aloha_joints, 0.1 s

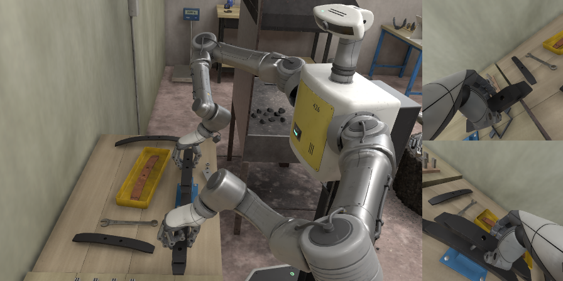R joints 75 68 -93 136 -144 77 -73, 466 -229 166, 0 0 -100, 98 -17 0, 31, tips 15 26 134, 25 73 135, 7 73 135, -11 73 131. L joints 71 71 -96 137 27 -63 93, 545 193 213, 0 0 -100, -98 18 0, 31, tips 14 -25 134, 26 -72 135, 6 -72 135, -11 -46 60. Torso joints 814. Base. Camera 624 850 939, -19 -83 -52, -98 19 5
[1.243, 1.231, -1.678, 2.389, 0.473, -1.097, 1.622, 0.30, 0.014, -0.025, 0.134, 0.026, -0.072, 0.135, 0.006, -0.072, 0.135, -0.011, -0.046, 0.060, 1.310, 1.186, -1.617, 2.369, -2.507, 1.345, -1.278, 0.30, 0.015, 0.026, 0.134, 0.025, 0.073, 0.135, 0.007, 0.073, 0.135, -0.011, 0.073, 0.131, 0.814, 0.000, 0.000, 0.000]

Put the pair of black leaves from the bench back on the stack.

[1.245, 1.234, -1.677, 2.394, 0.476, -1.099, 1.622, 0.15, 0.007, -0.068, 0.116, 0.023, -0.051, 0.128, 0.006, -0.052, 0.126, -0.011, -0.047, 0.061, 1.307, 1.186, -1.617, 2.371, -2.512, 1.347, -1.276, 0.16, 0.019, 0.069, 0.116, 0.023, 0.049, 0.126, 0.006, 0.061, 0.130, -0.011, 0.066, 0.129, 0.815, 0.000, 0.000, 0.000]
